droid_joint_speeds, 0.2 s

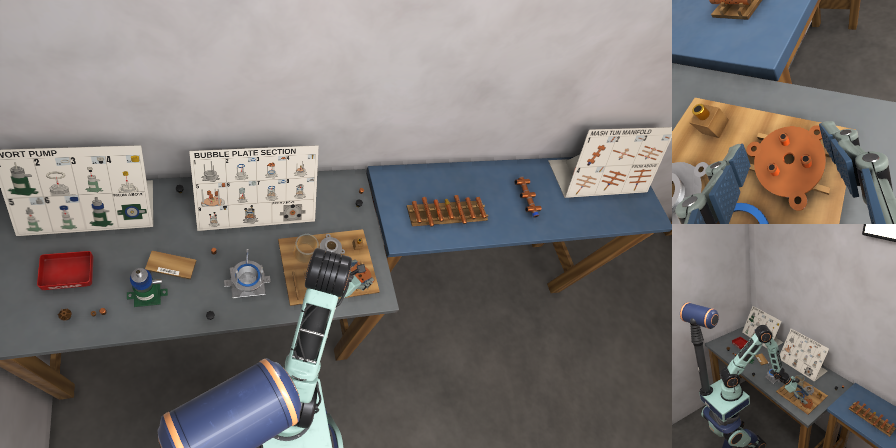R joints 21 35 -6 134 40 -36 173, 436 -327 81, 37 -64 -68, -86 -50 0, 71. Torso joints 354. Base. Camera -142 161 1598, 44 -25 -86, -20 -96 18

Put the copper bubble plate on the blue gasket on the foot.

[0.28, 0.26, 0.29, -0.07, -0.15, -0.24, 0.04, 0.57, -0.002, 0.000, 0.000, 0.00]
